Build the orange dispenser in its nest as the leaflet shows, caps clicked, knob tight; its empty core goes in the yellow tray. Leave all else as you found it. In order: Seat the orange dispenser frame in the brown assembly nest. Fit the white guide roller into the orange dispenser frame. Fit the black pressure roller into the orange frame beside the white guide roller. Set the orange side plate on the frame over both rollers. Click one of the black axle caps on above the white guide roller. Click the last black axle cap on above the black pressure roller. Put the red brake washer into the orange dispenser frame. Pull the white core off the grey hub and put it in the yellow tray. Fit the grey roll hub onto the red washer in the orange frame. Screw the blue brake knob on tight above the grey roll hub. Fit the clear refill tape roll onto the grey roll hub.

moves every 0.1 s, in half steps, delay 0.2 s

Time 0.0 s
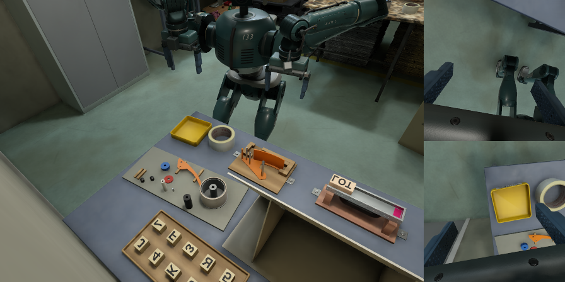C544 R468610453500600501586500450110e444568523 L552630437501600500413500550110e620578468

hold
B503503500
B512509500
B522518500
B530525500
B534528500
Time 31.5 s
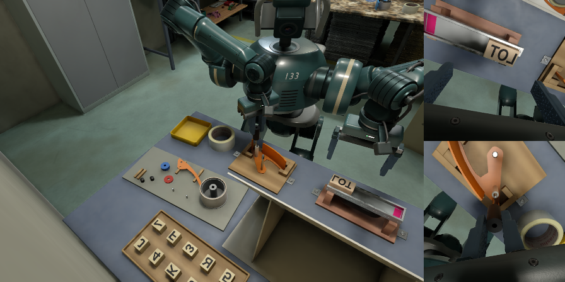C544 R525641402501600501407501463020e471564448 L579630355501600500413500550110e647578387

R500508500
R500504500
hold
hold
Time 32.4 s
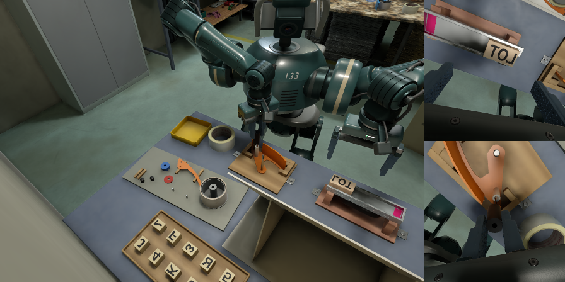C544 R525646402501600502407501463020e471565447 L579630355501600500413500550110e647578387

R500532498e510504488
R500524500
R500518500
hold
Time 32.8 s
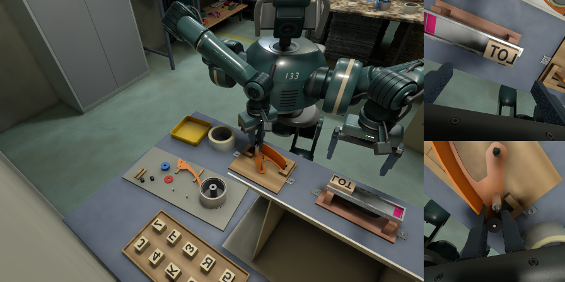C544 R525655402501600502407501463020e472567443 L579630355501600500413500550110e647578387

R500504500
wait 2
R500504500500500500510
R500504500500500500507
hold
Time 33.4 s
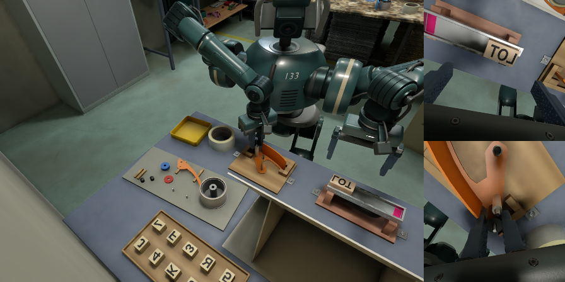C544 R525656402500600501407501463020e472567443 L579630355501600500413500550110e647578387

hold
hold
hold
R500478500
R500452500
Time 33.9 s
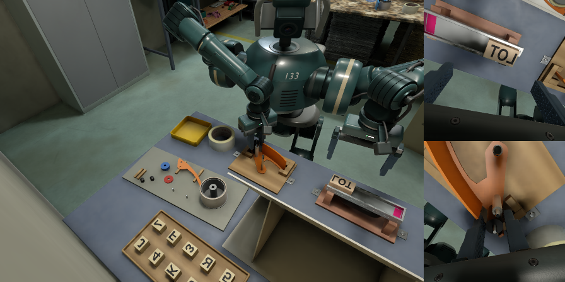C544 R525657402500600501407501463027e472567442 L579630355501600500413500550110e647578387

R498426498
R489416498500498500500
R456444492500490500500
R420488485500484500517
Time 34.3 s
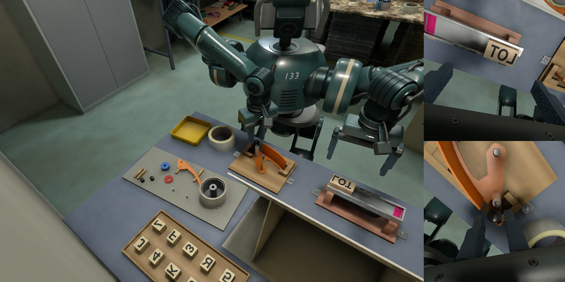C544 R524645402501600501407501463027e470564448 L579630355501600500413500550110e647578387

R402520481502482500500e438530518
R402530481500482500500e444532517
R404530480500480502500e446534517
R401530483500480502500e446538517
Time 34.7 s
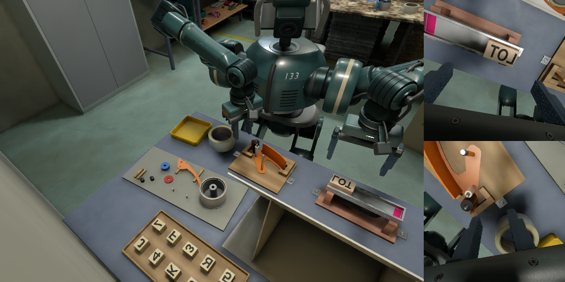C544 R508643399501600502412502453044e458570453 L579630355501600500413500550110e647578387

R402530481500482500500e451538518
R402530481500482500500
R402530481498482502500
R405530482498482502500
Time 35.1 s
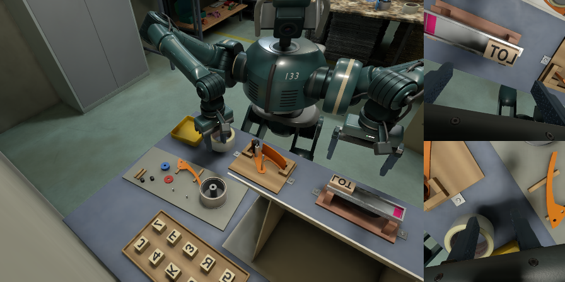C544 R490649395501600502419502442044e449576455 L579630355500600500413500550110e647578387

R415528484500482500500
R428524486500484500500
R447516490500490502500
R466510494500494502500
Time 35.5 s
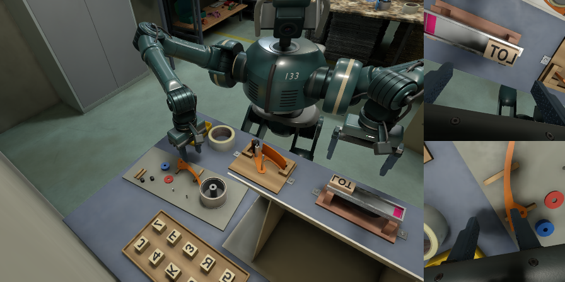C544 R468656391501600502428502430044e440586459 L579630355500600500413500550110e647578387

R485504497
hold
hold
hold
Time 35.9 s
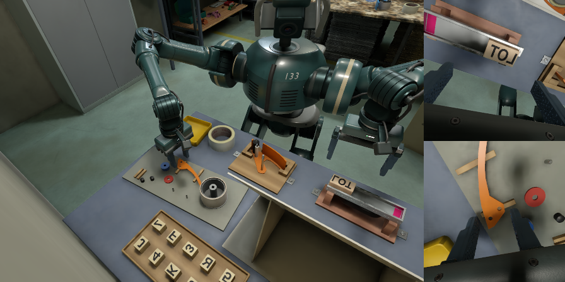C544 R462658390500600502431502428044e439588459 L579630355501600500413500550110e647578387

hold
R504512497
R507522493e504502489
R505526495e502502491
R504518497
R500510500
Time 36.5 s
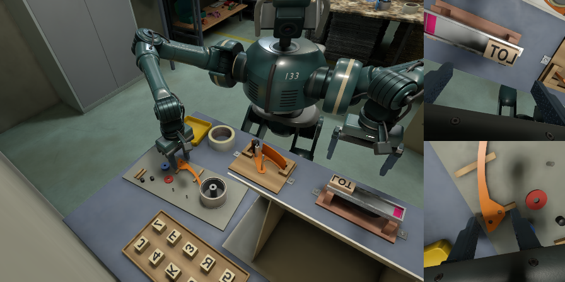C544 R462661389500600502431501428044e439588457 L579630355501600500413500550110e647578387

R500504500
hold
R500500500500500500482
R500500500
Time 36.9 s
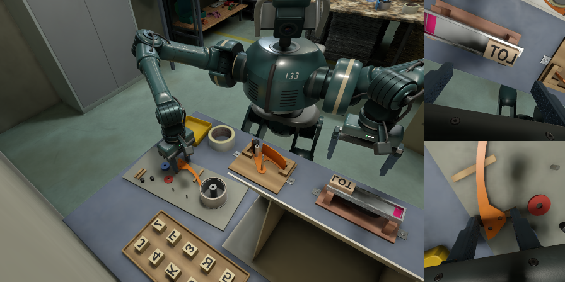C544 R463663389500600502431501428044e439588457 L579630355501600500413500550110e647578387

hold
hold
hold
hold
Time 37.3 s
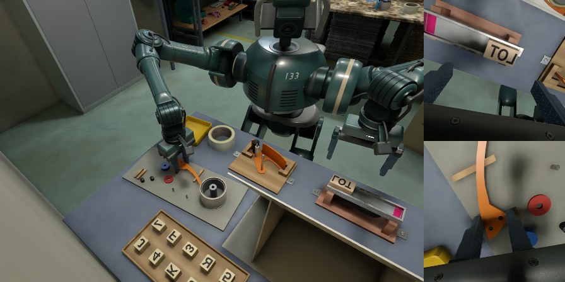C544 R463663389500600502431501428032e439588457 L579630355501600500413500550110e647578387

R500476500500500500492
R502448500
R513418502
R528408507
R562434512500498500500e525460503
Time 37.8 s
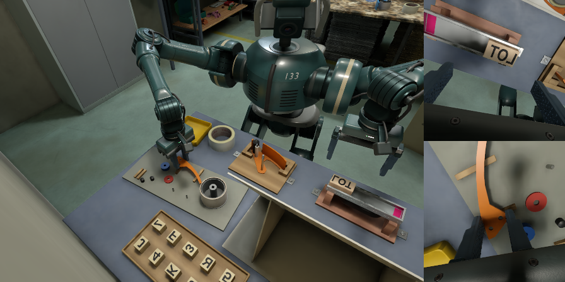C544 R463656389500600502431501428031e440585459 L579630355501600500413500550110e647578387

R593470516500496500500e531464492
R607492518500494500500e533470481
R608496519e534474477
R610498519500496498500e537474472
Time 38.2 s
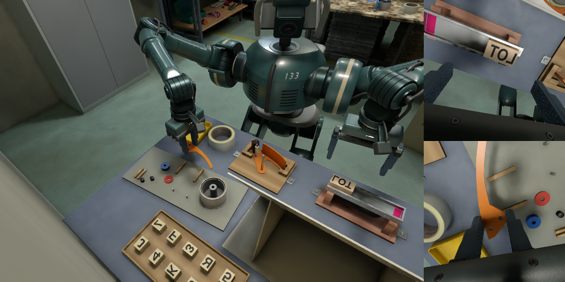C544 R475644391500600501432501427031e445579459 L579630355501600500413500550110e647578387

R612500521500494498500e543476469
R612500519e551476468
R608500519500496498500e555476467
R600498519502496498500
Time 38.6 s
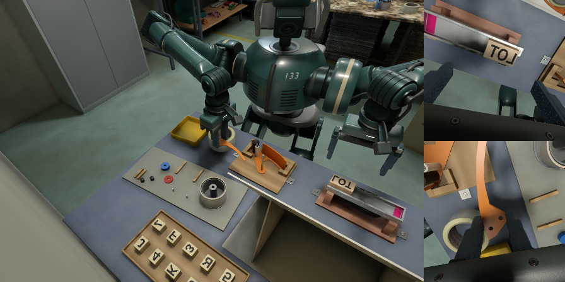C544 R498644395500600501435501424031e453573453 L579630355501600500413500550110e647578387

R587498516500496498500
R563500510500496500500
R540500508
R519498504
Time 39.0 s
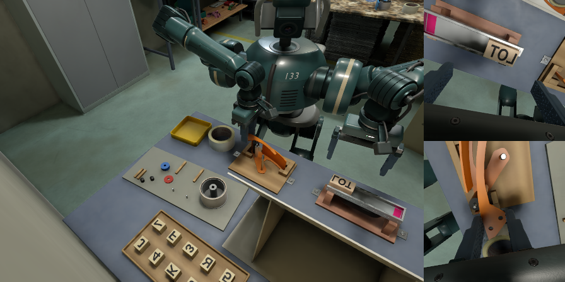C544 R521644399500600501437501422031e466568445 L579630355501600500413500550110e647578387

hold
R500500498
hold
hold
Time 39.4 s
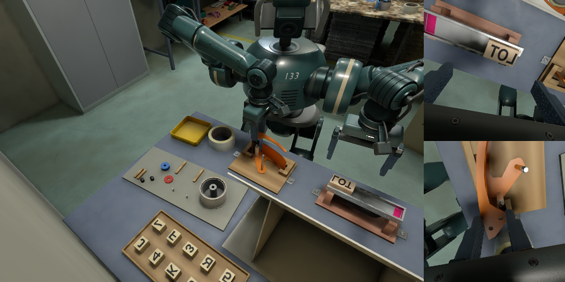C544 R525643400500600501438501422031e468568444 L579630355501600500413500550110e647578387

hold
R501512496
R504524491500498500500
R504528491
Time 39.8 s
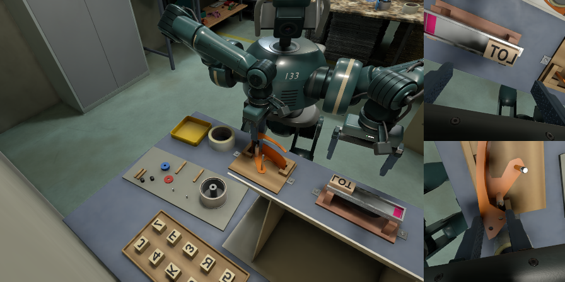C544 R525644400500600501438501422031e468568443 L579630355501600500413500550110e647578387

R503522495
R502518500
R500516500
hold
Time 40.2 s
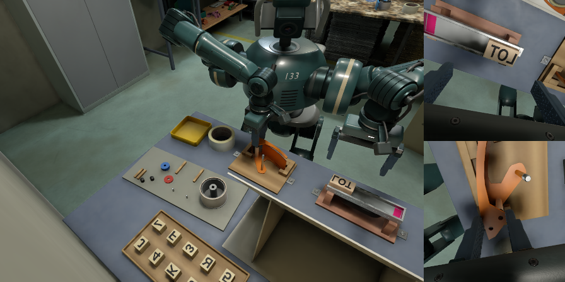C544 R526649398500600501439501421031e469570441 L579630355501600500413500550110e647578387

hold
hold
R500506500
R500512500
hold
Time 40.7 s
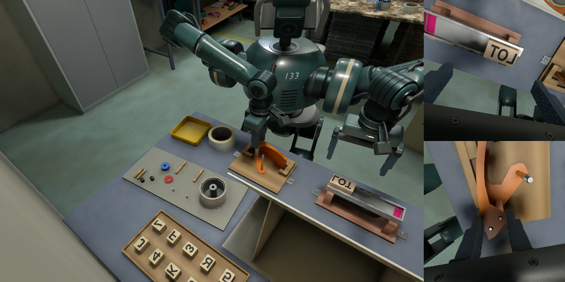C544 R526651398500600501439501421031e469571440 L579630355501600500413500550110e647578387

hold
hold
R500502500500500500510
R500502500500500500507
hold
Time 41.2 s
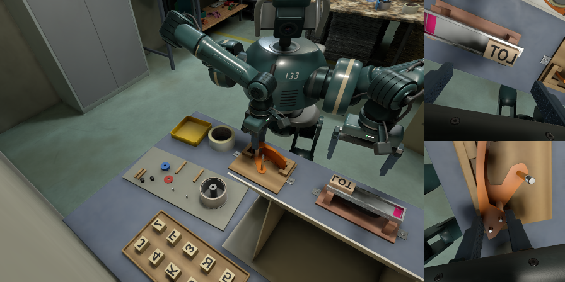C544 R526652398500600501439501421031e469571440 L579630355501600500413500550110e647578387

hold
hold
hold
R500476500
R494456499e496486521
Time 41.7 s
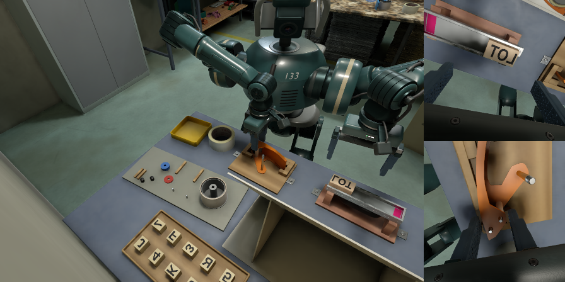C544 R526652398500600501438501421038e469571439 L579630355501600500413500550110e647578387

R462460491e475492529
R425478482500500500487e453508530
R402500479e440520528
R398512477500498500500e440526526
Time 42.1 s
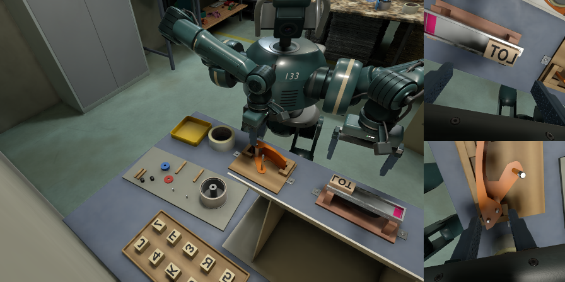C544 R521645397500600501439501421038e464570445 L579630355500600500413500550110e647578387

R396518478e445530523
R395518476500498500500e452530524
R395518476
R397516475500498502500
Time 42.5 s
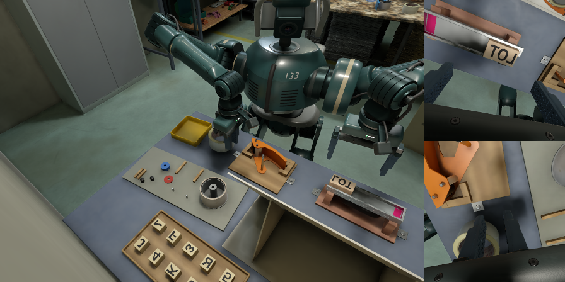C544 R501647393501600501439502420025e454575449 L579630355500600500413500550110e647578387

R398518477
R396518478
R395518476500498500500
R397518475
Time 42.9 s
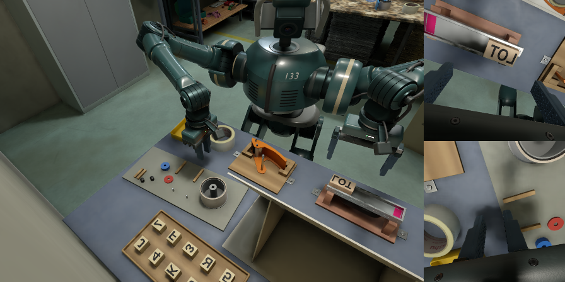C544 R479651388501600502440502420025e446582453 L579630355500600500413500550110e647578387

R398518477498498502500e484524503
R398516477498498502500e488522500
R406514480e491522494
R419514481
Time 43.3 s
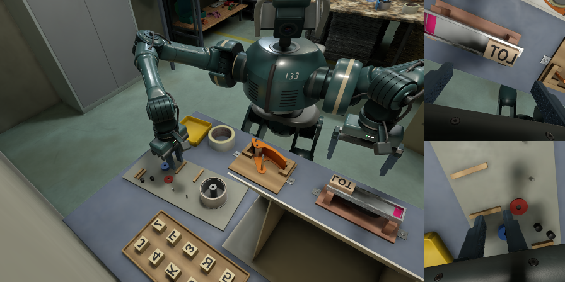C544 R454655383501600501442502419025e440590455 L579630355501600500413500550110e647578387

R442510487
R464506491
R483502495
hold
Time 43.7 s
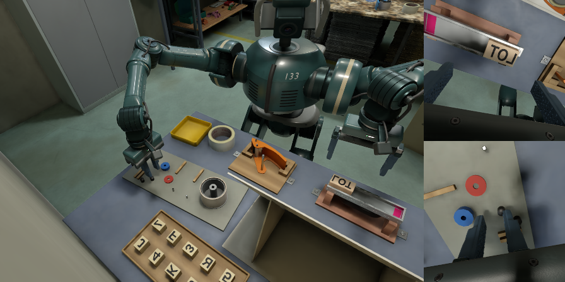C544 R439658379501600501442502419025e438594453 L579630355501600500413500550110e647578387

hold
hold
hold
R505512495500498500500
R510526490
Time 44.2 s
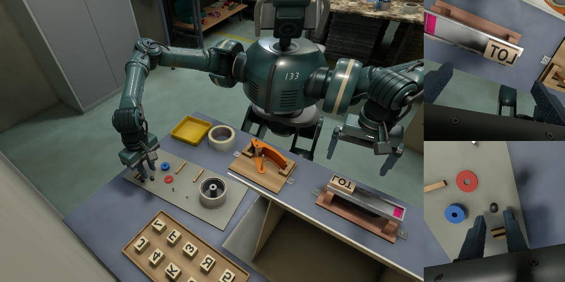C544 R438658379501600501442501419025e438594453 L579630355501600500413500550110e647578387

R509530492
R504522497
R500512500
hold
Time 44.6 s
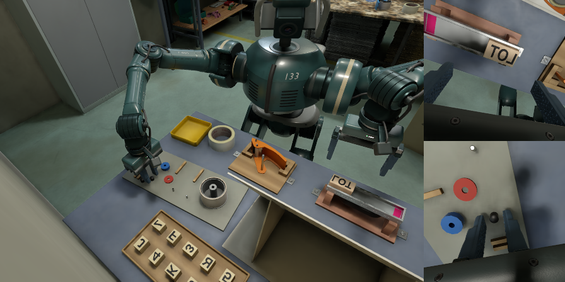C544 R439663378500600501443501418025e438595451 L579630355501600500413500550110e647578387

hold
R500500500500500500475
hold
hold
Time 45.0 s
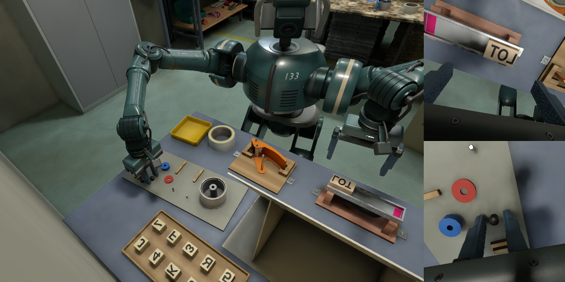C544 R439664378501600501443501418023e438596451 L579630355501600500413500550110e647578387

hold
hold
hold
R509482502500502500500
R519464504500504500500
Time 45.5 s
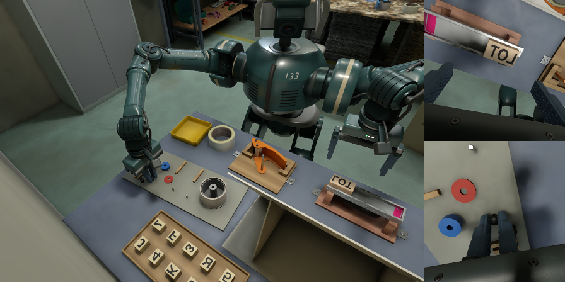C544 R439664378501600501443501418011e438596451 L579630355501600500413500550110e647578387

R549462511500512500500
R577472519500518500500
R594480524500522500500e516462509
R598482523502522500500
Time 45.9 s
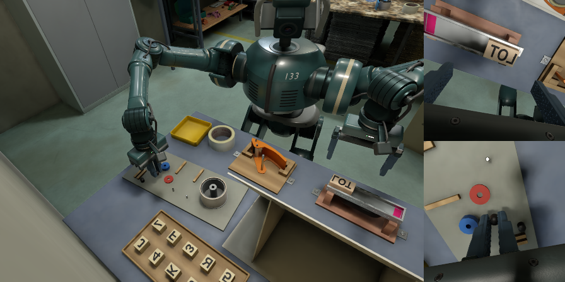C544 R449657380500600501436501423011e440591453 L579630355501600500413500550110e647578387

R596486524502522500500
R596486524500522498500
R598486523500522498500
R598484523500522500500
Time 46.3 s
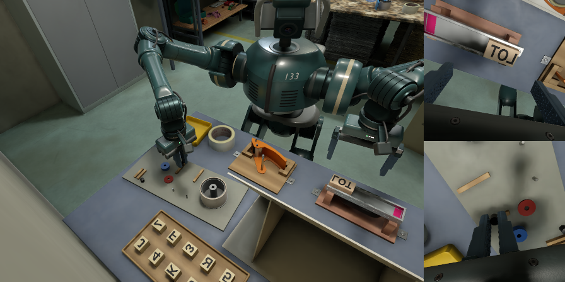C544 R470654385500600501424501434011e444584454 L579630355501600500413500550110e647578387

R598486523500524500500e538462486
R598486523500524500500e544460485
R596486524502522498500e546464485
R596486524502522498500
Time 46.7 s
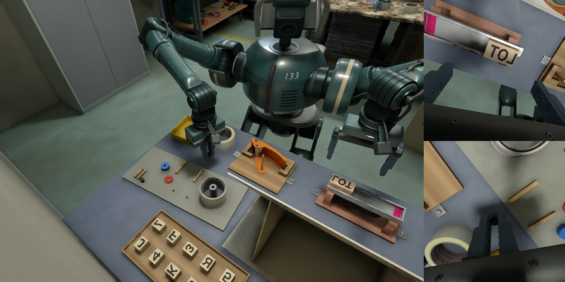C544 R491651390500600501414500448011e452576451 L579629355501600500413500550110e647578387

R596484524500522498500
R594486522500522500500
R585488520500520500500
R573492518500518500500
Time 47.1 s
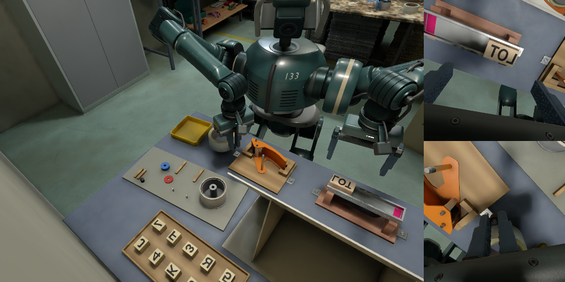C544 R511647395500600501407501463011e463569447 L579630355501600500413500550110e647578387

R551496512500512498500
R532500508500508498500
R515500503
hold
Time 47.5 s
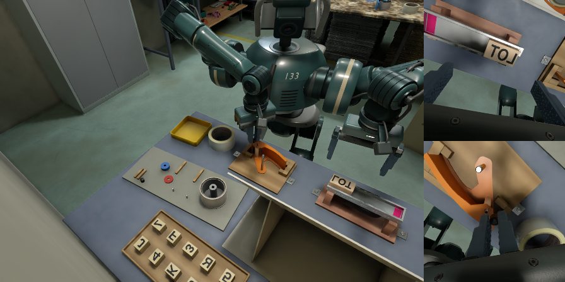C544 R523646398500600501404501473011e471566445 L579630355501600500413500550110e647578387

hold
hold
R503506495
R506512491
R507516493
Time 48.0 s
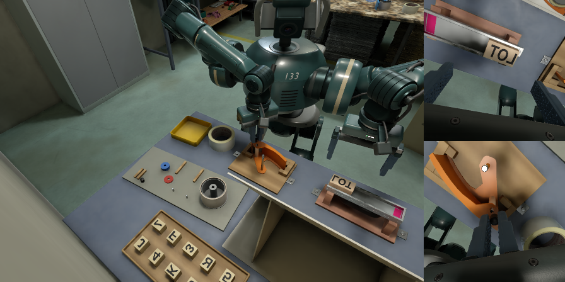C544 R524647397501600501404501473011e471566445 L579630355501600500413500550110e647578387

R504516497
R500510500
hold
hold
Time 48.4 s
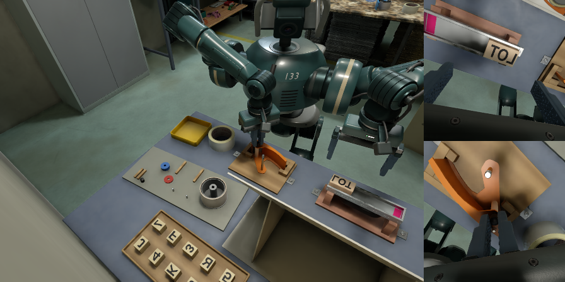C544 R525649396501600501404501473011e472567443 L579630355501600500413500550110e647578387

R500508500
R500516500
R500520500
R500526500
hold
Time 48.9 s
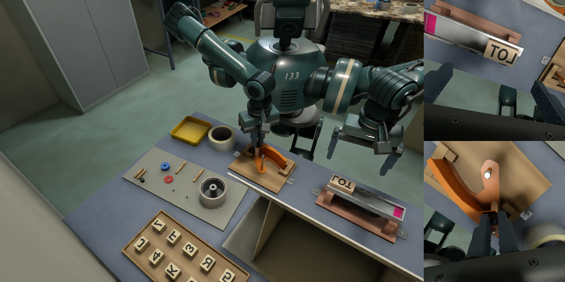C544 R525650396501600501404501473011e472567442 L579629355500600500413500550110e647578387

hold
R498516500
R498506502
R498500500
R500494500
